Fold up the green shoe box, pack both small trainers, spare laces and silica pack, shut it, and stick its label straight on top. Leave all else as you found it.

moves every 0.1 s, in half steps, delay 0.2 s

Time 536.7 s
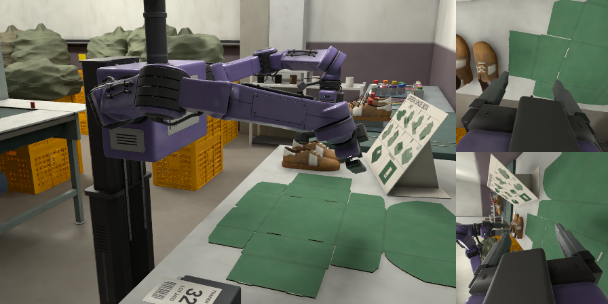C516 R577572497543553573509578438094e471526443 L581578585500600500463500407094e537528656

R462590399439506548500e522524511
R467576390439512542500e519524510
R473560390443518536500e516526509
R477544395447520530500e514520509
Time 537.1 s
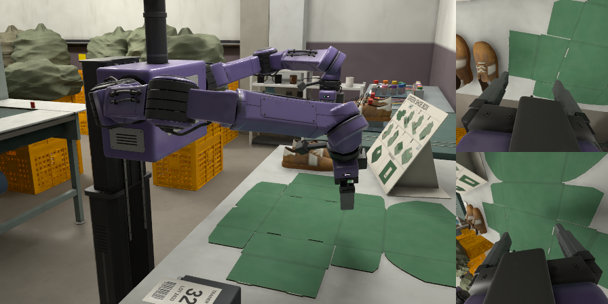C516 R568591480518586548489550414094e475531445 L581578585500600500463500407094e537528656

R481530404453520523500e509516507
R484518418459518516500e509510505
R489510434467516513500e507510506
R491506452476512510500e511508506
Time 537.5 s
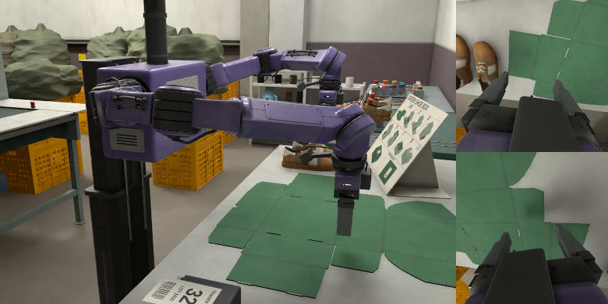C516 R564600460505599516472516406094e478535446 L581578585500600500463500407094e537528656

R494502470485508506500e503506503
R499500487492504501500
hold
hold
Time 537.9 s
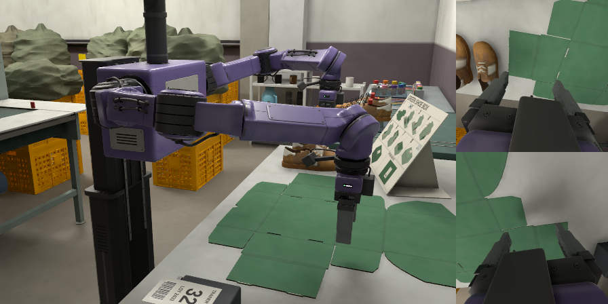C516 R562601451500600501464501407094e479537447 L581578585500600500463500407094e537527656

hold
hold
L527522487500500500461
L554542472500500500460
L571558463500498500460
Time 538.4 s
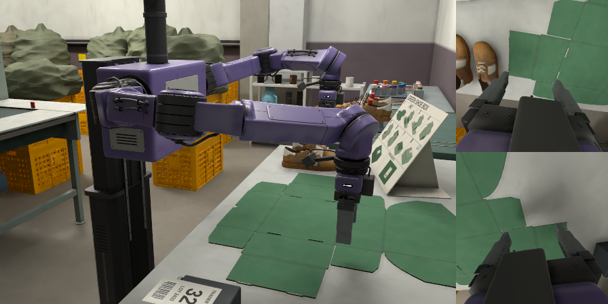C516 R562601451500600500464500407094e479537447 L581578585500600500463500407094e537528656

L574560460500498500460
L573560462499498498460e534530435
R498500501 L573560462499498498480
L573560462
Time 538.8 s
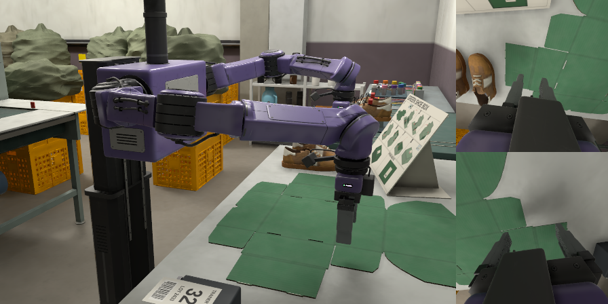C516 R562601451500600500464500407094e479537447 L592587579499600500463500407021e543529647

L569556464
L546538475
L522518489
R498498501
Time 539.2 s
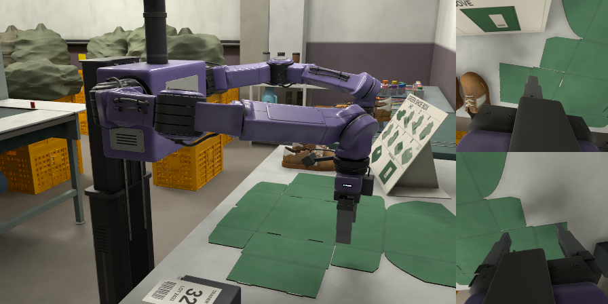C516 R562601451500600500464500407094e479537447 L606598572499600500464500407000e549535632

hold
L500498500
R500506500500500500460 L501506497
R501536502500500500460 L500536496
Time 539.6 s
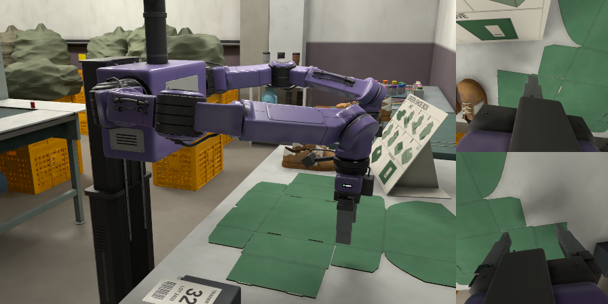C516 R562601451500600500464500407094e479537447 L608601571499600500464500407000e549536629

R500570504500500500460 L499570496e502534495
R501594504501500502460e505524502 L499594496499500498500e503546492
R502596506500500500460e513546510 L500596494e501546491
R502582506500500500477 L499582492e502536484
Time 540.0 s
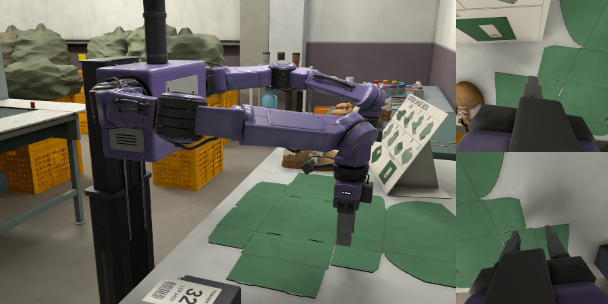C516 R562607452500600500464500407053e479539447 L608607570500600500464500407000e550539629

R502564510 L496562491e499528487
R504538509 L496538489e501520487
R505522513 L494522490
R505510513 L495510487
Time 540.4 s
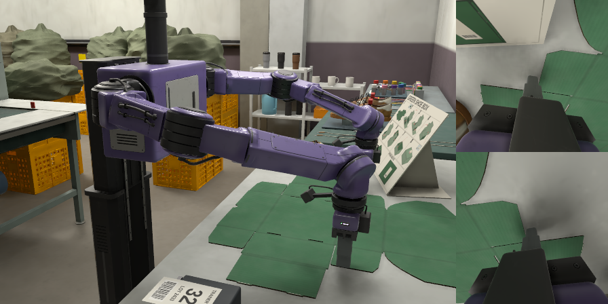C516 R563623453500600500464500407000e481547449 L608622569500600500464500407000e550546626

R505504513 L495504487
R504500509 L496500489
R504498509 L496498491500500500500
R504488509 L496488489
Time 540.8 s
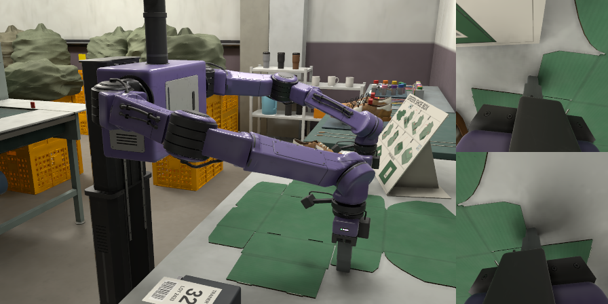C516 R563626455500600500464500407000e483548450 L607625567501600500464500407000e550548624

R504474511 L496474489
R505450517 L491450482
R509430527 L487430473
R514420542 L482420460e501468493
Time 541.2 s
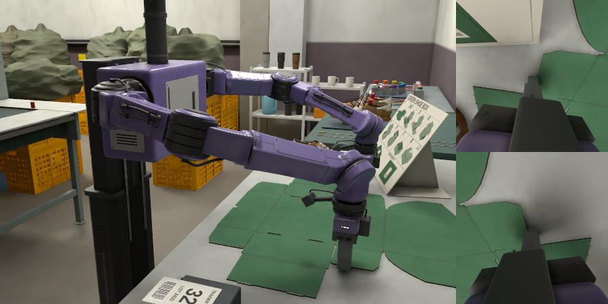C516 R564624455499600499464499407000e483547450 L607624567501600501464502407000e550547624

R517426549e511468511 L481426452
R510450524e501482502 L490452476
R495482487e491500488 L505484513
R485530457 L519530542
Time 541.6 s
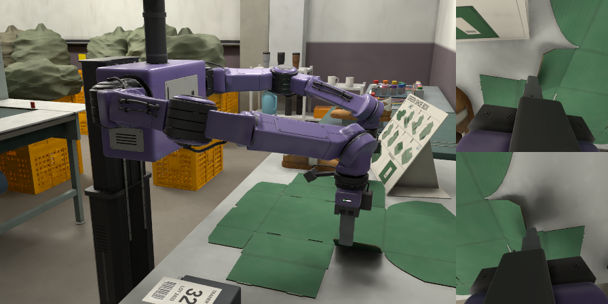C516 R565610460500600499463499407000e484540451 L605610562501600501464501407000e550541623

R480570450 L519568548
R486584465 L512582536
R494570485 L506570515
R503540507 L498542494
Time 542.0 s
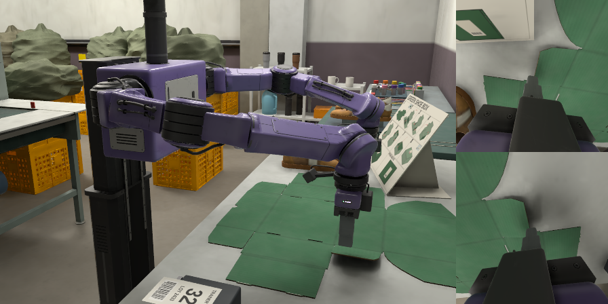C516 R563613455500600500464500407000e481542449 L607613566500600500464500407000e550542626

R506510521502500499500 L492510480498500501500e499512492
R511472532513500495500 L487472468484500504500
R515446537528500489500e483498485 L485446463471500509500
R519434546537500485500 L481434454462500513500
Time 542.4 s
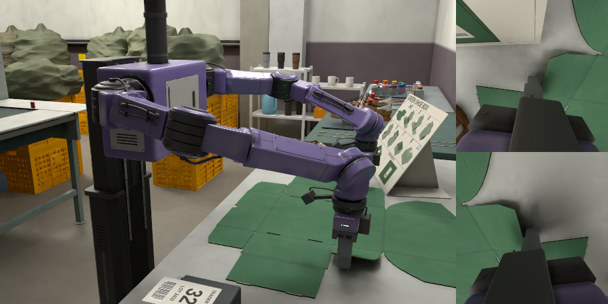C516 R563623455500600501464501407000e482546450 L607623567500600500464500407000e550546625

R520442555541500484500 L478440444461500516500
R523452562541500484500 L476452439459500516500
R525464563541500484500 L475464437459500516500
R528476571539500484500 L473476431461500516500
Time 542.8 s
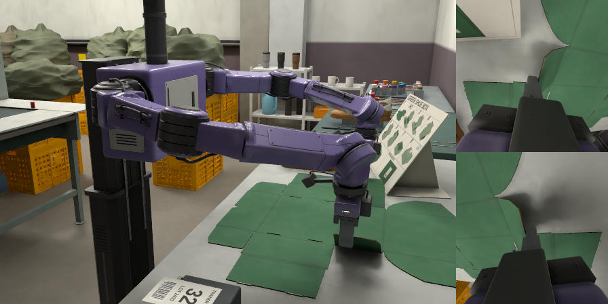C516 R566612463508598520465522409000e479545447 L604612559493598480465479409000e550545629

R530488576537500485500e506528509 L471488423463502515500e502528488
R534508590528500489500e520534522 L466510408472502511500e502534473
R539530598517500493500e533534534 L463530401483500507500e501534454
R536558595507500497500 L464558405493500503500e499538444
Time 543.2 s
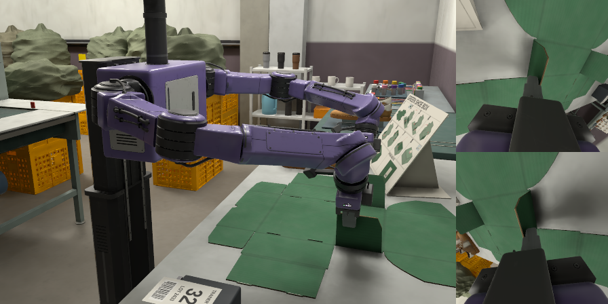C516 R571607475517588544468547418000e479548447 L599607547484588456468453418000e549548629

R531574578 L471576423
R517566549 L481566452
R509542522 L490542476
R502518506 L497518493
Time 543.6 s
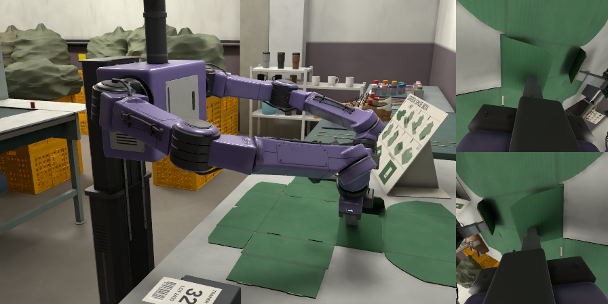C516 R578616492519584551469554422000e485555454 L593616529481584450469446422000e549555620

R497500499 L499502503
R490466480 L507466523
R483432457 L518432545
R473420431e462466453 L525418568
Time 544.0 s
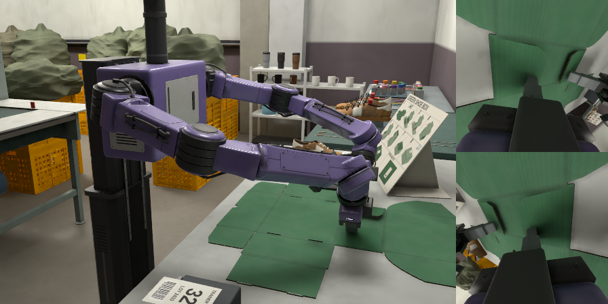C516 R579621495520584551470554422000e487557457 L591621526481584449469446422000e549557617

R463428418e457474452 L527428584
R448446413493500505500 L520446598507500497500
R433462419486500508500 L503462604515500494500e485472581
R409480446478500509500 L470480602523500493500e477476589
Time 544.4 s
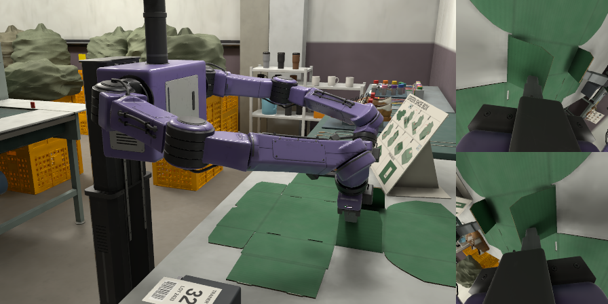C516 R574609485520584550470554422000e481551449 L595608537481584449469446422000e549550626

R391494475474498510500 L436494594527500491500
R380504496472498511500e419470455 L415504583529500491500
R377510506473500513500e425478463 L406510578530500490500
R378514508471500514500e427484469 L405514575530500490500
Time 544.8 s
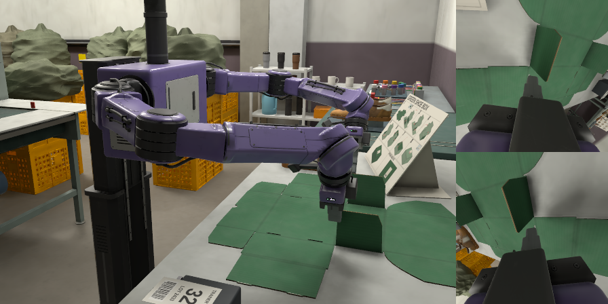C516 R559604474516590540467543416000e468545439 L592604556486590460467457416000e546545642

R381514509471500514500 L405516575530500490500
R380516507471498514500 L405518575529500491500
R380518507472500511500 L406520576529502491500e462496552
R381526504472500511500 L408526578529502491500e463506547
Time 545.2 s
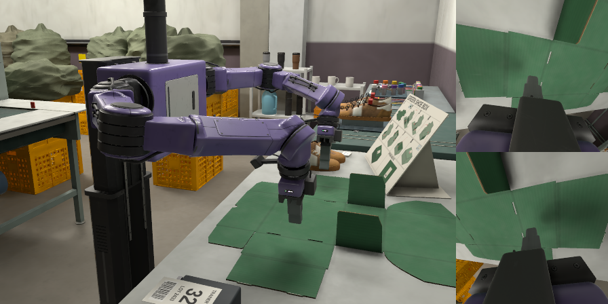C516 R534606475508598520465522409000e451540432 L572606572494598479465479409000e537540659

R382534502473500513500 L413534578529500491500
R387540498480500510500 L416542576521500494500
R396542498490500506500 L425544571512500497500
R429530500 L448532549
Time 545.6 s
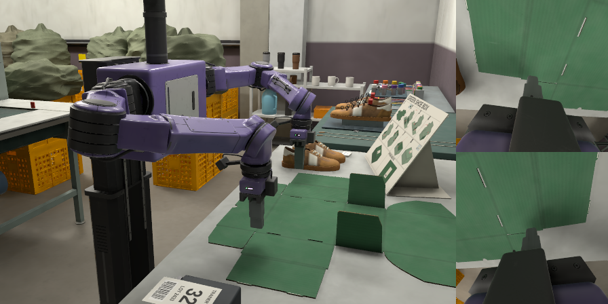C516 R512611475501600503464503407000e440540430 L555611586500600497464497407000e530541668

R466514501
hold
L502502499
hold
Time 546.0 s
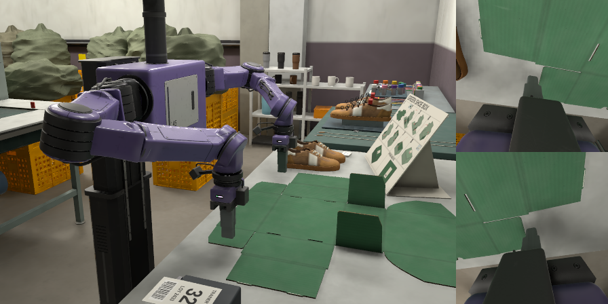C516 R500616475500600500464500407000e433541430 L547616594501600499464500407000e524543673

R498502501 L497502499
R500520504 L494520496
R500540506e512516502 L492538490
R503546507e516520502 L494546490
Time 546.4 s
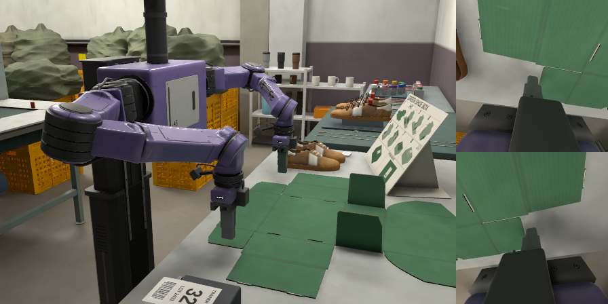C516 R501616475500600500464500407000e433541430 L547616594501600500464500407000e524543673

R503538507 L496540491
R504526509 L496528489
R503518512 L494518490
R505510513 L493510488
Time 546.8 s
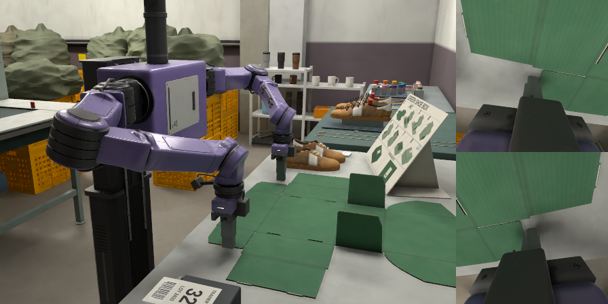C516 R501623476499600500464500407000e435544430 L546624592500600500464500407000e527544670

R505504513 L494506485
R504502509500498500500
R501500504 L494504485
R502490506 L494496485
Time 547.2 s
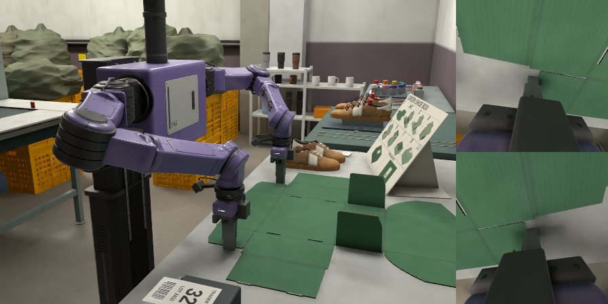C516 R501625479500600500464500407000e438545430 L545625591501600501464501407000e529545669

R503476507502500499500 L493482483
R506452515 L490454480
R509430527 L486428475
R515420543 L480420461e514484486
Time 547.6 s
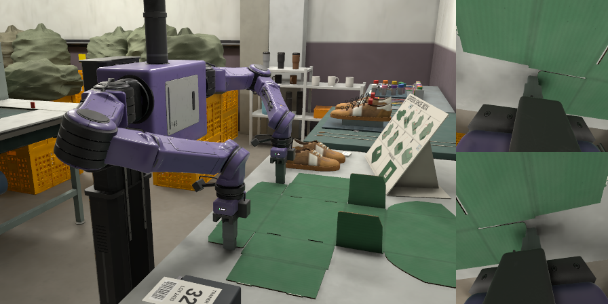C516 R502624478499600499464498407000e439544430 L545625590501600502464502407000e530544668

R517428549e524482501 L480428454e520482479
R508454525e510488503 L491452478
R495486487 L504484511496500501500
R486530458 L516530541
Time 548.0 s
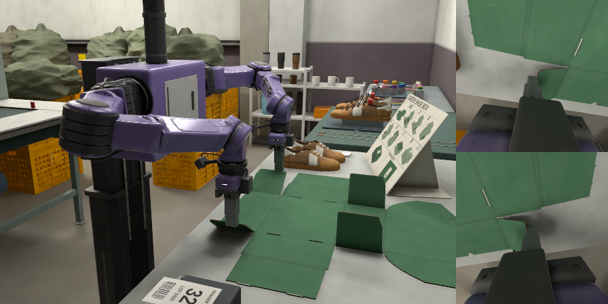C516 R503610483499600498464498407000e442539430 L543611585501600502464502407000e531541666

R479568452 L516568550
R485582467 L512582536
R496570484 L508570514
R505540507 L501542491e511514489
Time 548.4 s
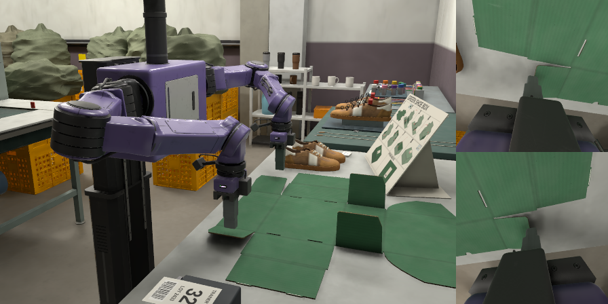C516 R501614479500600500464500407000e436541430 L545614590501600500464500407000e527542670

R508512520502500499500 L491510478498500501500e513512488
R511474532515500494500 L486474469484500504500e495500504
R513446538528500489500 L485446463471500509500e477492522
R517434547537500485500 L481436454462500513500
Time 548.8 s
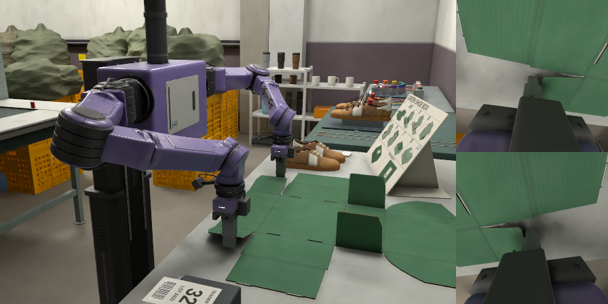C516 R502623478500600500464500407000e438543430 L545623590500600500464500407000e528545669

R520440555541500484500 L479440446459500516500
R522454560542500486500 L476454439459500516500
R525464563541500484500 L477462436459500516500
R527474569539500484500 L474474431461500516500
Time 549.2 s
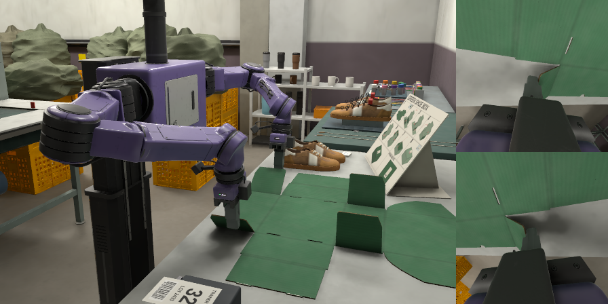C516 R504613486508598520465522409000e432542430 L542613583493598480465478409000e524543673

R529488577537500485500e513514501 L471488423463500515500
R534508590528500489500 L466508410471500509500
R539530597519500493500e578526507 L463530401481500507500
R537556593 L465556406e568520428
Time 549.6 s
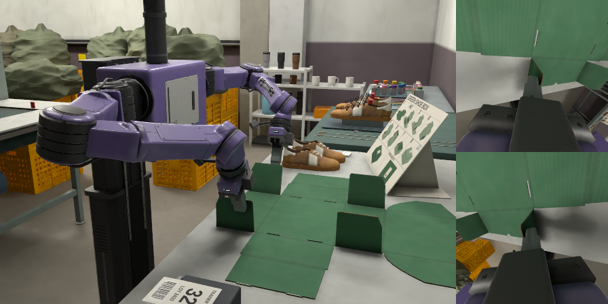C516 R509607499517588544468547418000e431543430 L537608570484588456468453417000e524543673

R531574578 L471576421e561530426
R518564551 L480566450e538534448
R508540525 L489540477
R501518508 L496518495
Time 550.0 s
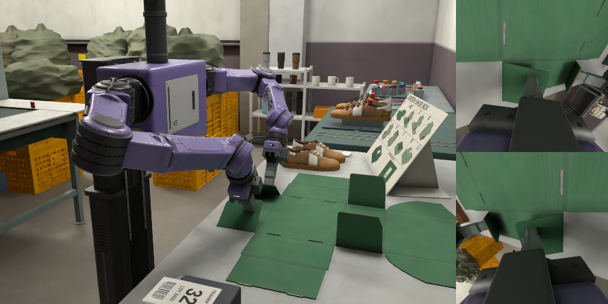C516 R516616516519584551470554422000e447548431 L531617553480584450470446421000e535547661

R497502499 L499502503
R492466480 L506470521
R487432456 L516438541502500499500
R481420430 L521428558513502499500
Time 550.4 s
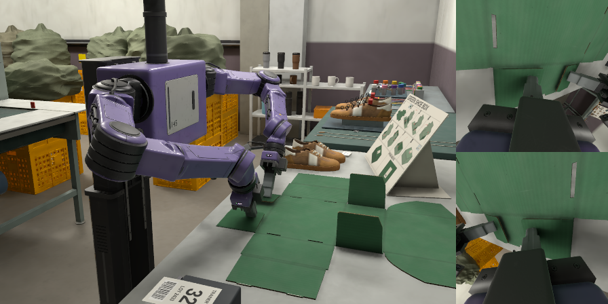C516 R517621519520584551470554422000e451551433 L529621550481584449470446422000e537550658

R479430414 L522440566525504503500
R500448408 L524460566535504506500
R531464410497500503500 L525472563539506506500
R565482435486500508500 L519484564541506505500e507486495
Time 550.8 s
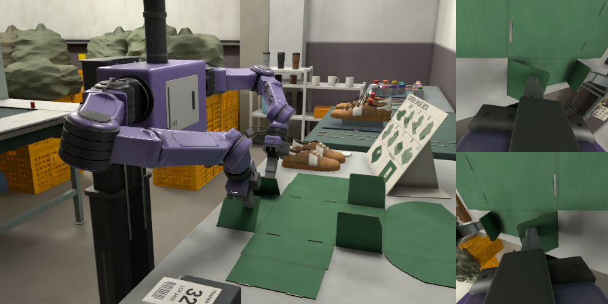C516 R514609508520584551470554422000e438545430 L533610559480587455469451419000e532544665

R587494465472498511518 L507492566541506505500e507488491
R595502501463500515500e640480526 L487508559541506505500
R594506525460500514530e651474543 L470520549541506505500
R589510544460500514500e654476561 L455528537541506505500
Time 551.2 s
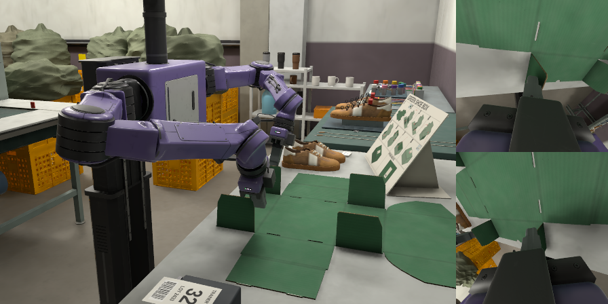C516 R523604495516588544468547418012e442541430 L536606571476595478468471410000e533541664

R586512554460500514524 L445530530538506504500
R582516560460500514500 L426530531529504503500
R578524561462500513528 L412532529518502502500
R571544560469500508500e605506607 L411524499
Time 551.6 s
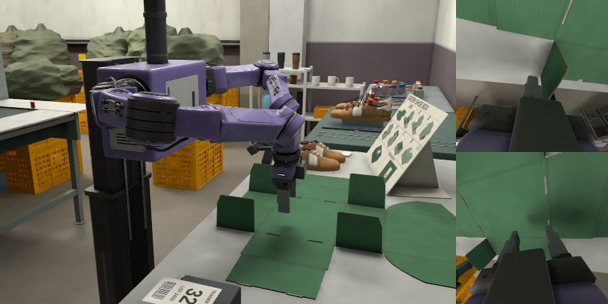C516 R540606501507597521465522409067e470537441 L528611578473596503465493407000e538539658

R560560554480500504500 L425518468
R537552533 L453510463
L481504475
hold
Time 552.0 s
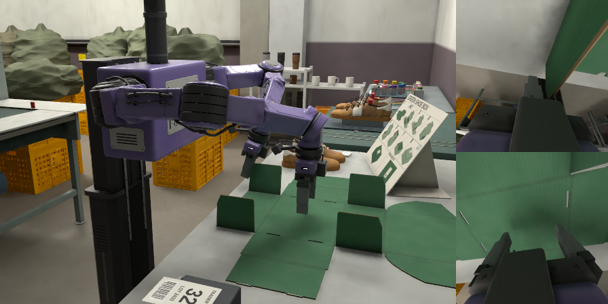C516 R555615513499600501465500407094e493537462 L512616578472595511464501407000e543540650

L498498501
hold
R500506500 L502500499
R503530497 L510500492
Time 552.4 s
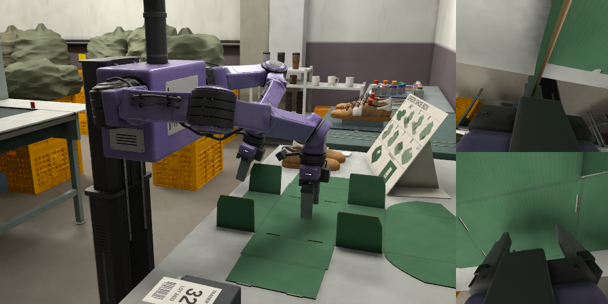C516 R555616514500600500464500407094e493538463 L510616576472595511464501407000e543540649

R502554495 L514500488
R500554496e507530506 L515500490
R499538498e501524502 L512498493
R500516500e500512500 L513488495
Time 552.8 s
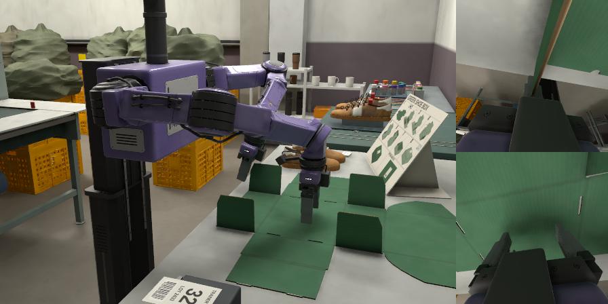C516 R556621513500600500465500407094e494540463 L512616575472595511464500407000e544539648

Re500506500 L517476493
L522462491499500498500
L528452489499500496500e496482501
L535444486498500494500
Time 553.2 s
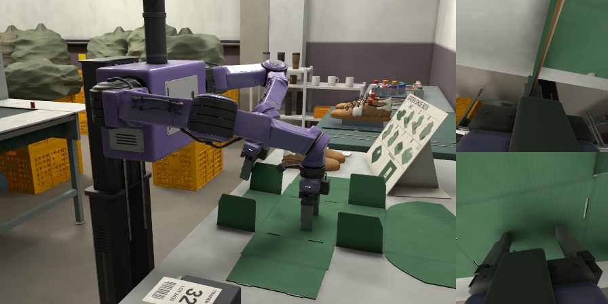C516 R556625513500600500464500407094e494542464 L514614574472595511464500407000e544538647

L543438483498500494500
L556436478498500494500
L567440473497500493500
L578450469496500491500e503478481
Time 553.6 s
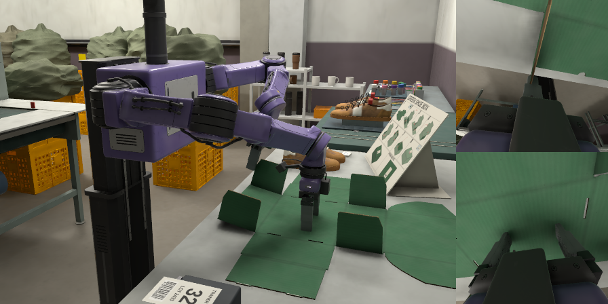C516 R556625513500600500464500407094e494543464 L520604572475596510464500407000e543534648

L585462466496500491500e506484478
R497510499501500502500 L591480464498500490500e511494474
L592496461497500488500e513500469
L588514461496500489500e515510466
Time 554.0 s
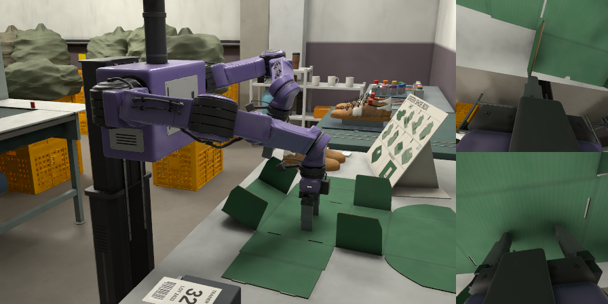C516 R556625513500600500464500407094e494543464 L533594567479597508464500407000e543529646

L582530463496500491500e516518464
L572542469497500493500e514526471
L559550474498500494500
L535548486499500496500
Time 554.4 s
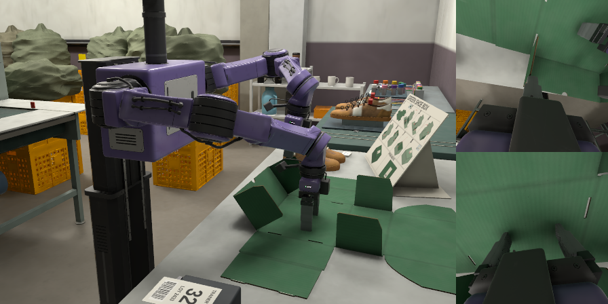C516 R556625513500600500464500407094e494543464 L548593560486599506464500407000e546528639

L511540496
L497534503
L496528506
L516504509501500504500
